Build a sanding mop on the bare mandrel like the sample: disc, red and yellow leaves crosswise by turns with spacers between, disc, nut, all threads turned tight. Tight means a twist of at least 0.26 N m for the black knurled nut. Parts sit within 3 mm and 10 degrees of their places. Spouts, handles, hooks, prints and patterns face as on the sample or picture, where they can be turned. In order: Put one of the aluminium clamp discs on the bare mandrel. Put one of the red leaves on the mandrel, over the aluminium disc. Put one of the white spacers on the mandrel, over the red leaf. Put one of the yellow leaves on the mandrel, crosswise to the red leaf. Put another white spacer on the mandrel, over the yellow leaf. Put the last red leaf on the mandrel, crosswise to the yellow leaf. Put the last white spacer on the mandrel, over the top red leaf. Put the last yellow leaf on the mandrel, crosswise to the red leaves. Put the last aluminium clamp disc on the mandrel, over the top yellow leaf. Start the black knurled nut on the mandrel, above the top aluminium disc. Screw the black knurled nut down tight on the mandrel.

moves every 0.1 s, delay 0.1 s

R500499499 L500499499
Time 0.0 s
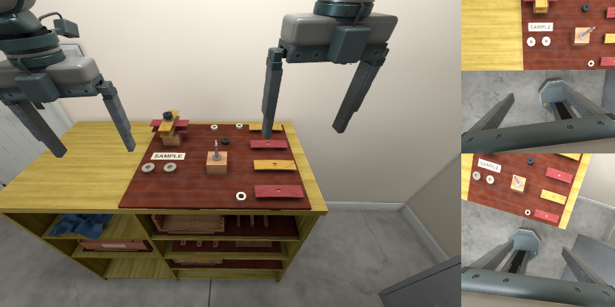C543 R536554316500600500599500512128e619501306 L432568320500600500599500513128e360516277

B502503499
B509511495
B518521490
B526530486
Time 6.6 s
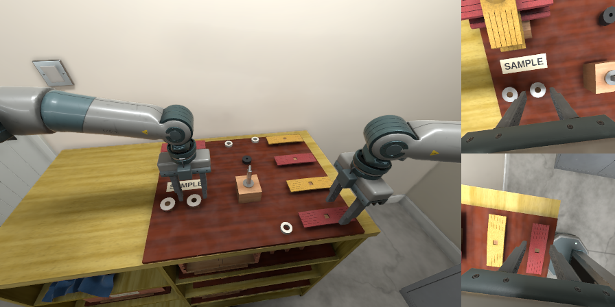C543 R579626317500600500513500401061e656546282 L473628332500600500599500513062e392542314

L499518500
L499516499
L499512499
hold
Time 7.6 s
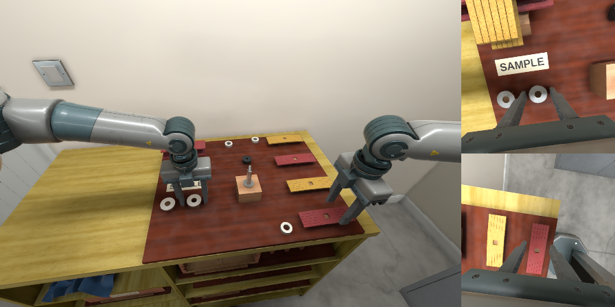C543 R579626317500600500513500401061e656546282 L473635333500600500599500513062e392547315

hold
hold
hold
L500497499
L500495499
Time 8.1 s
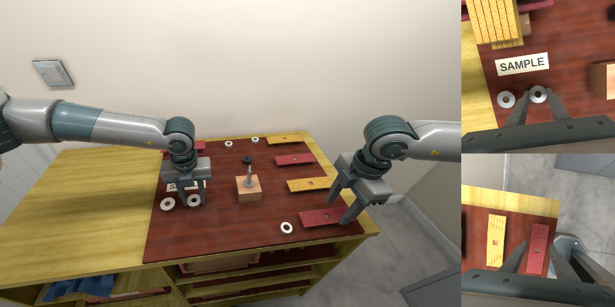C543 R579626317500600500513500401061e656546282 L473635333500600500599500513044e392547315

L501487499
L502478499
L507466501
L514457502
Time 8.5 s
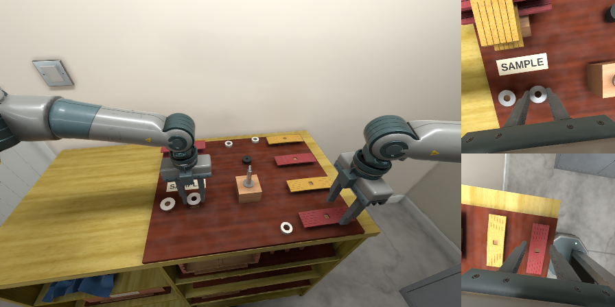C543 R579626317500600500513500401061e656546282 L473632333500600500599500513044e392545315

L524452504e523470506
L533451506e533469509
L541453507e540471511
L547457508e546475512
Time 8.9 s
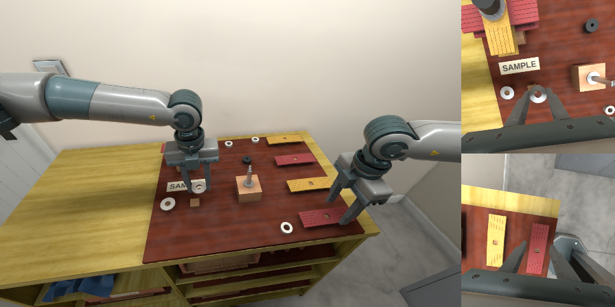C543 R580626317500600500513500401061e656546282 L479620334500600500599500513044e398536316

L551462509
L554467510
L556474510
L556481510
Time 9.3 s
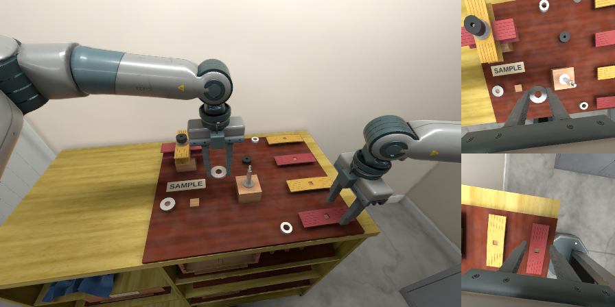C543 R579626317500600500512500401061e656546283 L494606337500600500599500513044e414528320

L551490509
L540500507
L527506505
L514509502
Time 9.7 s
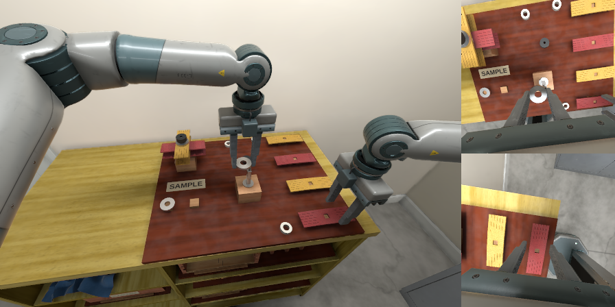C543 R579626317500600500512500401061e655546283 L513600341500600500599500513044e430527323

L505507500
Le504502501
hold
hold
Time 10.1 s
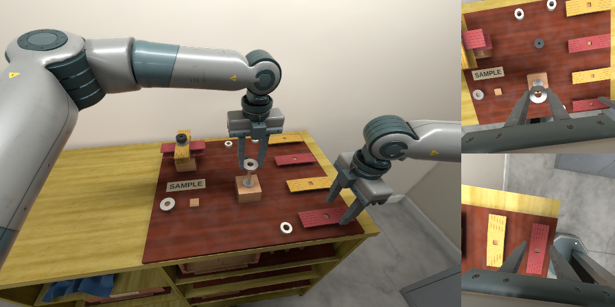C543 R579626317500600500513500401061e656546283 L517603341500600500599500513044e434528323

hold
R500504499 L499503501
R499509498 L499508502
R499515498e499502503 L499512502
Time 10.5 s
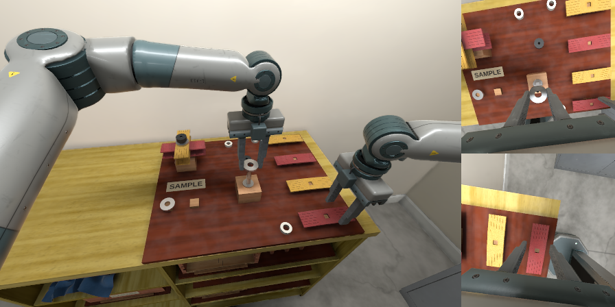C543 R579627317500600500513500401061e656546283 L517603341500600500599500513044e434528323

R499518498 L499515500
R500516499 L499516499
R499512499 L499519499
L499524499
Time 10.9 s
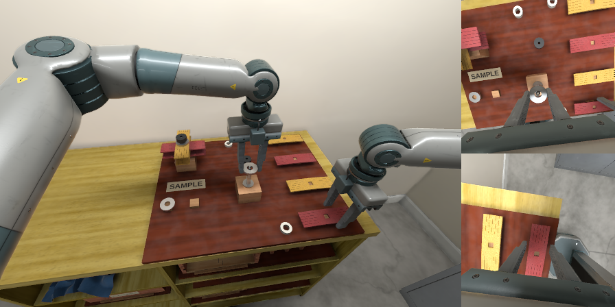C543 R579631317500600500513500401061e655547283 L517608342500600500599500513044e434531324

L499531499
R499500499 L499532499
L499530499
L499523499
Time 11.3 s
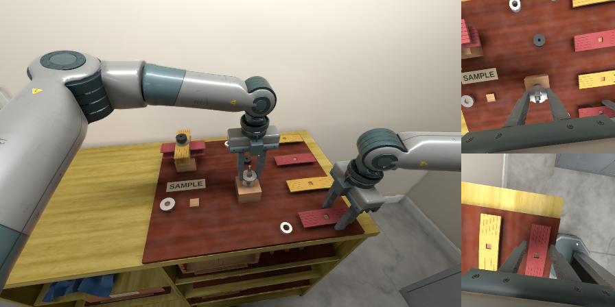C543 R579634317500600500513500401061e655548284 L517616342500600500599500513044e435537325

L499515498
L499507498
L499503499
hold
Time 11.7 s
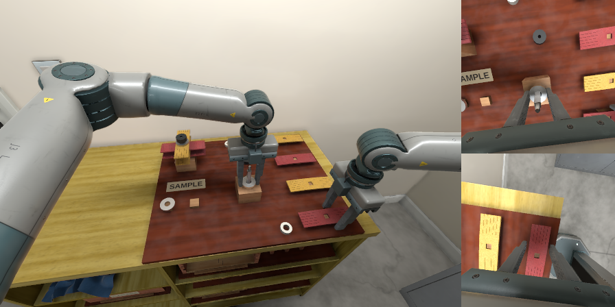C543 R579634317500600500513500401061e655548284 L517624342500600500599500513044e435541326

hold
hold
R499499499500500500489 L499500499500500500516
hold
hold
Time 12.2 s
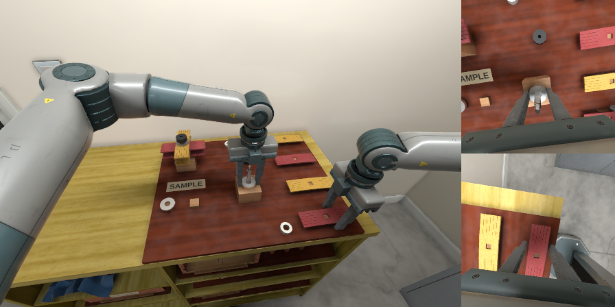C543 R579634317500600500513500401050e655548284 L517624342500600500599500513060e435541326

hold
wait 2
R500499499500500500497
hold
L499497498
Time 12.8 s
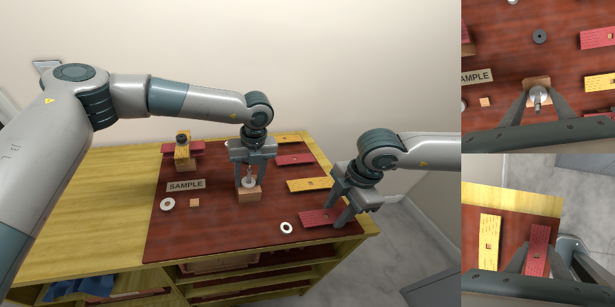C543 R579634317500600500513500401047e655548284 L517624342500600500599500513060e435541326

L499493498e501493499
L499485498e501488498
R499498499 L499474499e500483497
R499496499 L498461497
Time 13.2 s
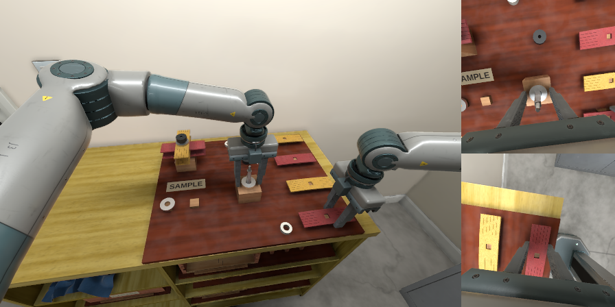C543 R579634317500600500513500401048e655548284 L517623342500600500599500513060e435539326

R499494499 L495448495
R497487499 L490441490
R495477500 L483441483
R489466503501500499500 L475450474
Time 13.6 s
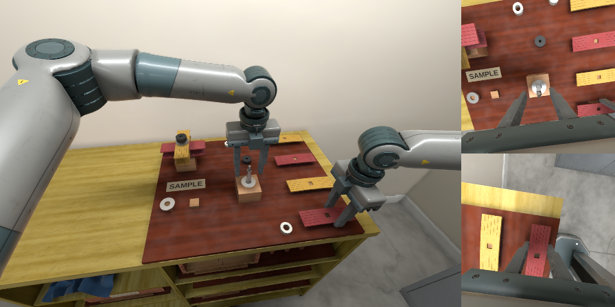C543 R579633317500600500512500401048e655548283 L516610341500600500599500513060e433530324

R480457507e486476519 L466465465
R470454512e479469529 L459485459
R459455516e469465539 L455505456
R452460520e461465545 L455521455
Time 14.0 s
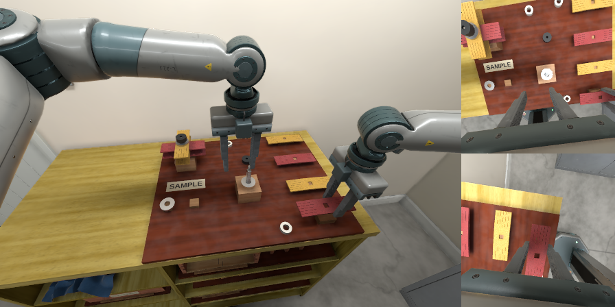C543 R575622319500600500512500401048e652541288 L508595333500600501599500513060e422522320

R447464522e455466547 L457533456
R444469523e450469547 L459540457
R442473523e447472545 L461544459
R440476524e446475542 L463547462
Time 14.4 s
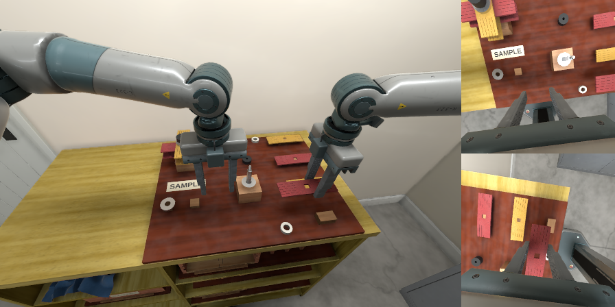C543 R558608327501600500512500401048e639530303 L492604318500600501599500513060e409525317

R439480524e443479540 L466549464
R439484525e443483537 L471547469
R440490524e443488534 L476543474
R446497522e448494529 L483534481
